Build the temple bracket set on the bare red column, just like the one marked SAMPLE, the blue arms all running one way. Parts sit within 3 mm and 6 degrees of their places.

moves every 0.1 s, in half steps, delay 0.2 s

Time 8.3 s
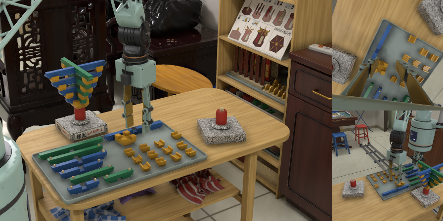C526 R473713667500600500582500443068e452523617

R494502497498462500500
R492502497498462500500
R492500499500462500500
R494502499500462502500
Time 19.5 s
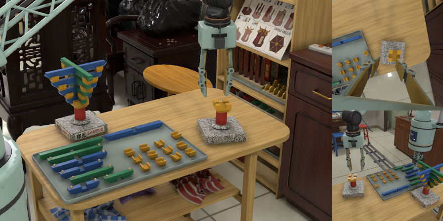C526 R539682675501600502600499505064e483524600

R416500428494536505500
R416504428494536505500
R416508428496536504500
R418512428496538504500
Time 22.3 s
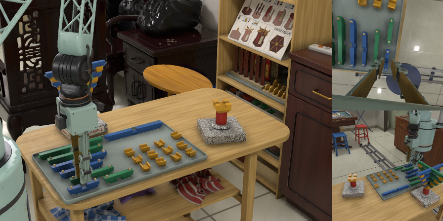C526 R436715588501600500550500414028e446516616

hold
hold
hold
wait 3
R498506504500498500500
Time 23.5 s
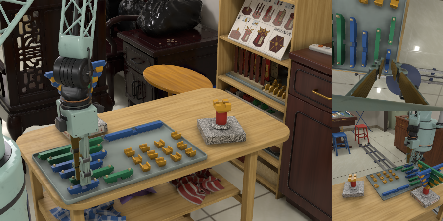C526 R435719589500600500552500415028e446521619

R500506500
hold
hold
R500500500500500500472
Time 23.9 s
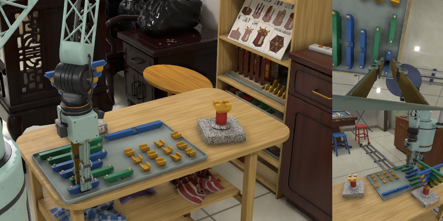C526 R435722589500600500552500415028e447524620

hold
hold
hold
hold
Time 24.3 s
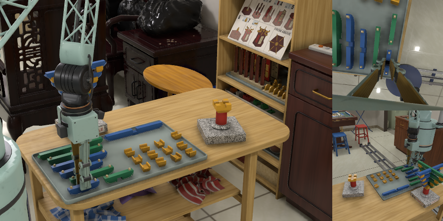C526 R435722589500600500552500415015e447524620

hold
R500486500
R502470502
R511444509
R526430521
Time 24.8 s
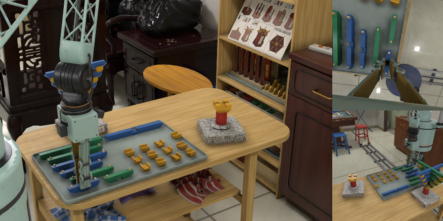C526 R435720589500600500552500415015e447523619

R548426539498504502500
R566436556498506502500
R577448566498508500500
R582456572500510498500
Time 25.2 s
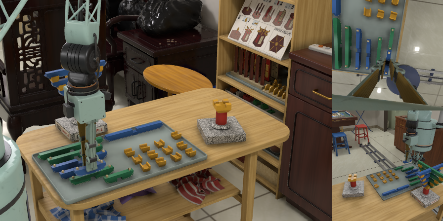C526 R445705596499600500550500414015e449503606

R584462574502510498500
R582466574502510498500
R582468572504508498500
R586470572504508498500
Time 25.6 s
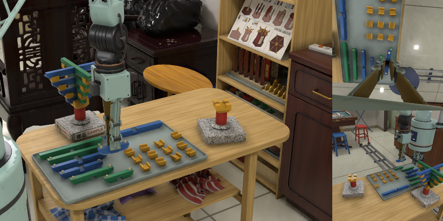C526 R462696611499600499544499410015e455495597

R588470571502508498500
R586470574502510498500
R586470574502510498500
R586470574504508496500
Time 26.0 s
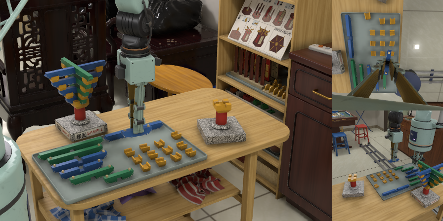C526 R478690624498600499540499408015e459494593

R586474572504508496500
R586476572504510496500
R586478574502510498500
R586480576502510498500
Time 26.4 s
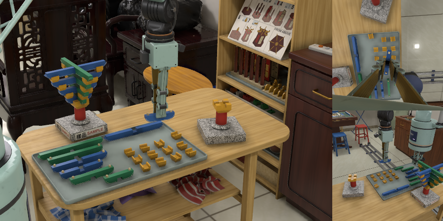C526 R499683641499600499532500405015e467497592

R588484575504508498500
R588486573504508496500
R588492575504510496500
R588494575504510496500
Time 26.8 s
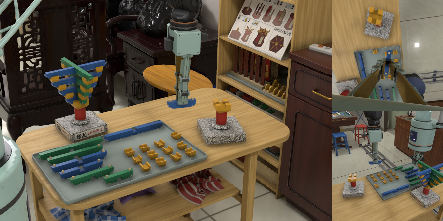C526 R517679657498600499526499403015e474506594

R588500575504508496500
R586504576504508496500
R582512574504508498500
R577518568506506495500
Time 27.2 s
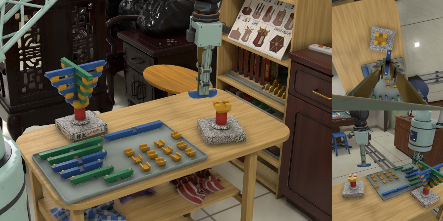C526 R533678670498600498520498402015e480516598

R564526554
R544532538506502495500
R522532522
R507526507
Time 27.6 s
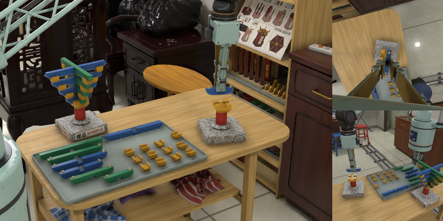C526 R549682683499600499516499401015e488538603

R498514502
hold
hold
hold
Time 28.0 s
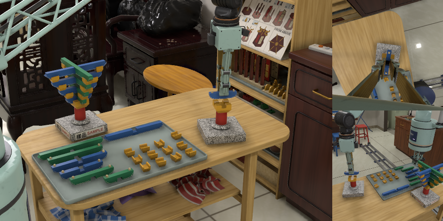C526 R550686684500600500516500401015e489540604

hold
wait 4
R500510500500498500500
R500520500
R500528500
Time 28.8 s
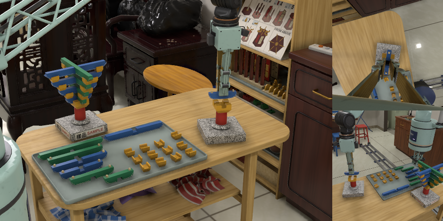C526 R550686684500600500516500401015e489541604

R500526498
R500522498
R500516500
R500508500
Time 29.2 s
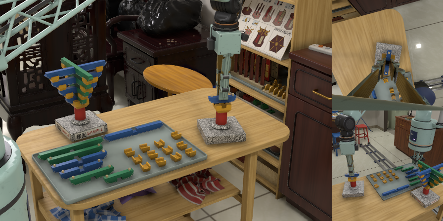C526 R550691684500600500517500401015e490544605

hold
hold
hold
R500500500500500500510
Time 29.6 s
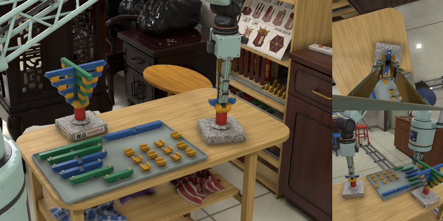C526 R550693684500600500517500401015e490545605

R500500500500500500508
hold
hold
hold
hold
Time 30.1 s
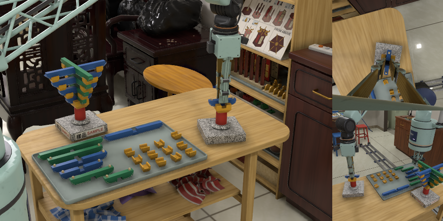C526 R550693684500600500517500401024e490545605

R500498500
R500488500
R498474498
R484462486
R469462471500498500504
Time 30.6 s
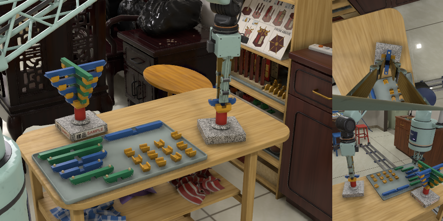C526 R550690684500600500517500401023e489543605

R447470449500496500500
R429482433498492502500
R418492422498490502500
R415500420496488502500
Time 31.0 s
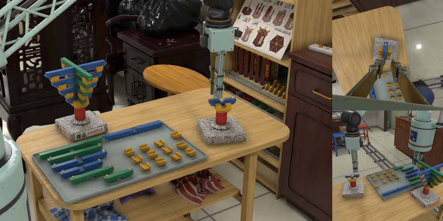C526 R540685675501600501520501402027e484526600

R415508420496488502500
R418516422496486502500
R418522422494486503500
R418524424494488505500
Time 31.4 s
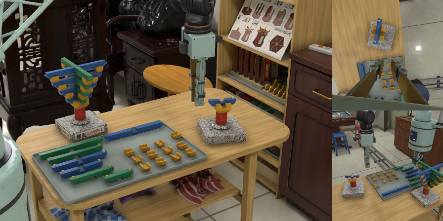C526 R522686658502600502529502404027e477510595

R418528424494488505500
R420530424496488502500
R420532426496488502500
R420534426496488502500
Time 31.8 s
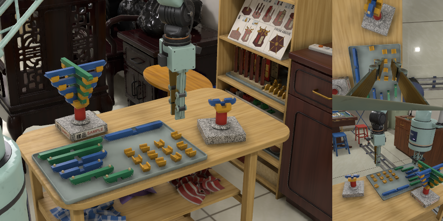C526 R505691642501600501537501407027e471504594

R422534426496488504500
R420536424496488504500
R422536424496488502500
R422538426496490502500
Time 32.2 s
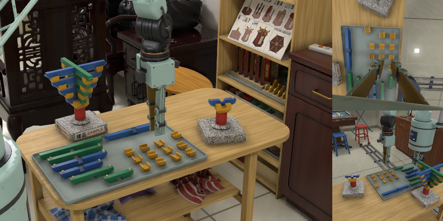C526 R488699627501600501545501411027e467502595

R427542431498492502500
R433544437498494502500
R449544451496496502500
R466544467496496502500
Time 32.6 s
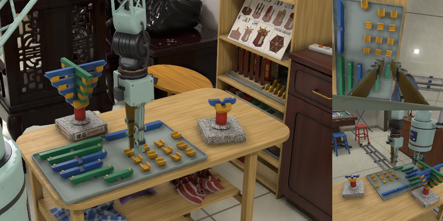C526 R472707613501600501551501414027e464505600

R484536484
R493524495
R498512500
hold
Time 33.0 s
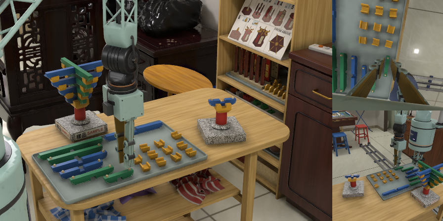C526 R467715608500600500552500415027e465512604

hold
hold
hold
hold
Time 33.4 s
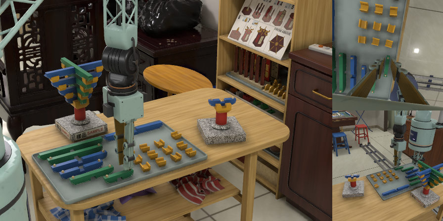C526 R467715608500600500552500415027e465513605

hold
R502508500
R502516500
R502526500500502500500
R500530500
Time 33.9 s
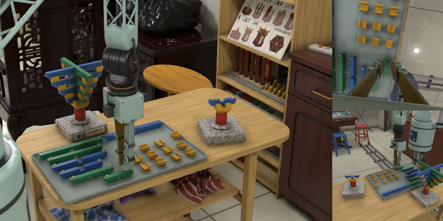C526 R467717608500600500552500415027e466514605

R500526500
R500516500
hold
hold
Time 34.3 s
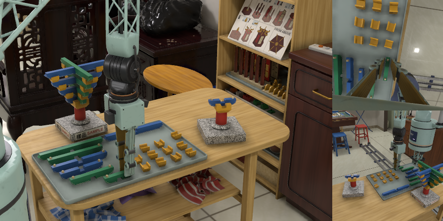C526 R467722608500600500552500414027e467519608

hold
R500500500500500500472
hold
hold
hold
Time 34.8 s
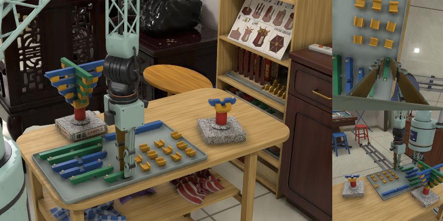C526 R467722608500600500552500414027e467519608

hold
hold
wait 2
R500488500
R500472502
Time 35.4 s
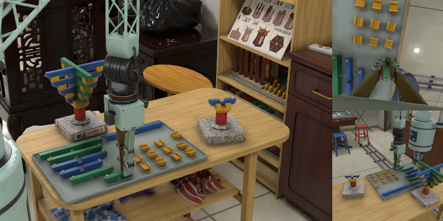C526 R467722608500600500552500414015e467519608

R505446512
R515428527
R527422549498498500500
R537430571498494500500
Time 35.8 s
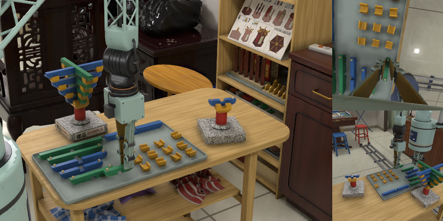C526 R469712611500600500552500414015e464510603

R545442586500486500500
R550450591500478500500
R552456593502470500500
R552460593502464500500
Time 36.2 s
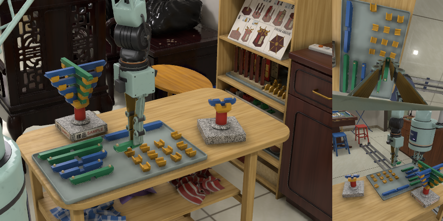C526 R478699627500600499560499420015e461501598

R554464593504462500500
R558466591504462498500
R563468588504462498500
R569468583504462498500
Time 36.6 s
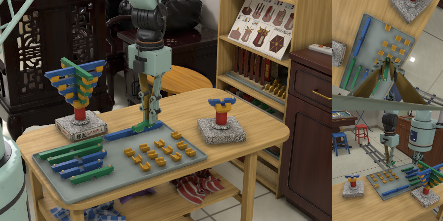C526 R488691644499600498577500436015e462501598

R575472581504462500500
R578474578504462500500
R582476574504462498500
R586478570504462498500
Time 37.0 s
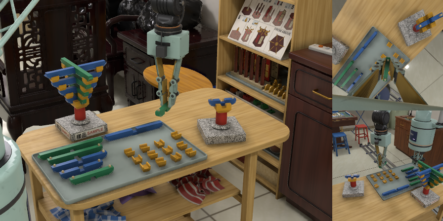C526 R503685661498600498592501460015e465506600

R591482563504462498500
R595484563506462497500
R595486559504462498500
R596488558504464496500
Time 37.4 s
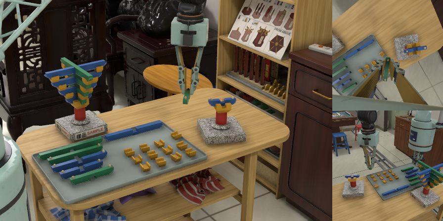C526 R521680675498600498599502488015e473516602

R592496555504470496500
R586502549506476495500
R568514539506486495500
R547526529504494496500
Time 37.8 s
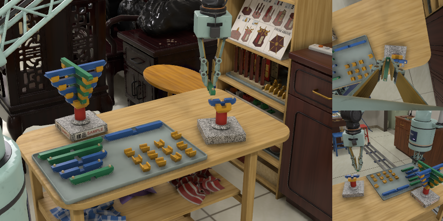C526 R543677687498600498599502514015e484535605

R524528516
R509524505
R500514500
hold
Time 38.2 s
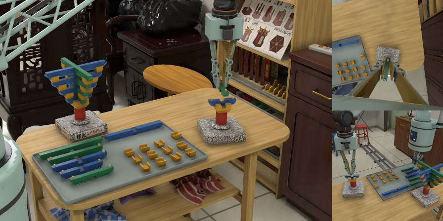C526 R549682691499600499599501517015e487544607

hold
hold
hold
hold
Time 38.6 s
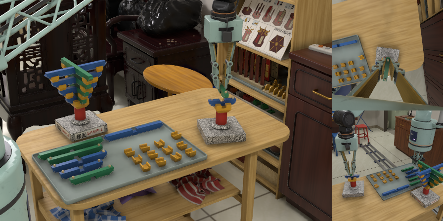C526 R549682691500600500599500517015e487543607

hold
R500508500
R498520500
R498532500
R500536500
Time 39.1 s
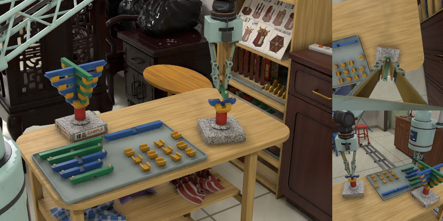C526 R549684691500600500599500517015e487545607

R500532500
R500526500502500500500
R500518500
R500512500
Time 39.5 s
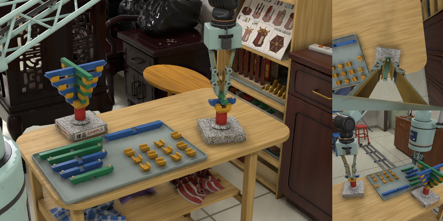C526 R549691691500600499599500517015e488549608

R500508500
hold
hold
R500500500500500500510
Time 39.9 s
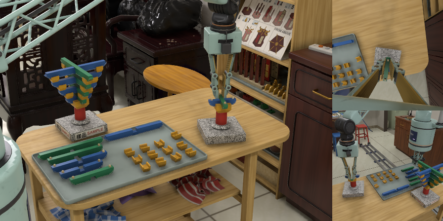C526 R549693691500600500599500517015e488550608

R500500500500500500509
hold
hold
R500492502
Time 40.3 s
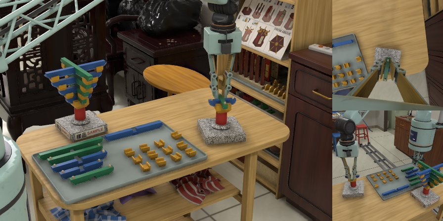C526 R549693691500600500599500517023e488550608

R500480502
R493468493500498500500
R479460476500496500500
R459466456500492500516
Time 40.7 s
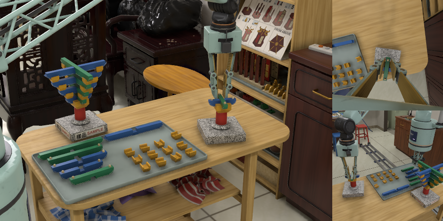C526 R549690691500600500599500517024e487547608

R439474436498484500500
R426490423498478502500
R421500418498476502500
R423510415496476502500
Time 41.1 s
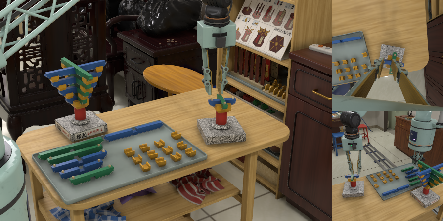C526 R539684681501600501597499525040e482527602

R423522417494476503500
R430540425494476505500
R439562434496476504500
R452580449496478502500
